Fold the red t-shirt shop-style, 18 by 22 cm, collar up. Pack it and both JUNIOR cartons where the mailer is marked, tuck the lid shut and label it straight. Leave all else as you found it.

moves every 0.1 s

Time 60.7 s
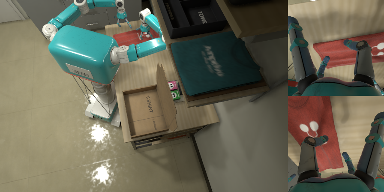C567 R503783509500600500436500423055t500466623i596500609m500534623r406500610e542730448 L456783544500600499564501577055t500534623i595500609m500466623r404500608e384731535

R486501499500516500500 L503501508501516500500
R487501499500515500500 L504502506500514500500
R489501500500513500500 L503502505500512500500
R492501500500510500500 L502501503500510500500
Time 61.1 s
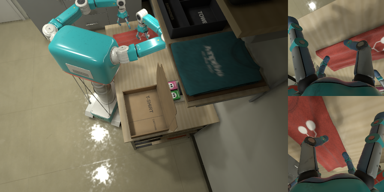C567 R497784509500600500418500442055t500466623i596500609m500534623r406500610e541731451 L458785548500600500581500558055t500534623i595500609m500466623r404500608e386732533

R494501499500507500500 L501500501500508500500
R496500499500505500500 L501499500500505500500
R497500499500503500500 L501499500501503500500
hold
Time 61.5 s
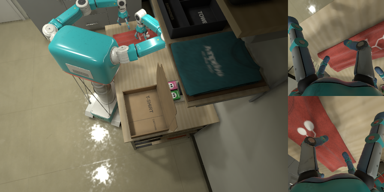C567 R495784509500600500414500449055t500466623i596500609m500534623r406500610e541732452 L458785548500600500586500551055t500534623i595500609m500466623r404500608e387732532

hold
hold
R499498500
L498499500 B500500499
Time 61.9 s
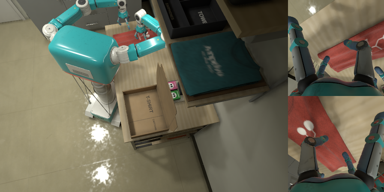C567 R495784509500600500414500449055t500466623i596500609m500534623r406500610e541732452 L458785548500600500586500551055t500534623i595500609m500466623r404500608e387732532

R499498501 L497499500 B500500497
R499499501 B500500494
R498499500 L498498500500499500500 B500500491
R498499500500499500500 L498498499 B500500490
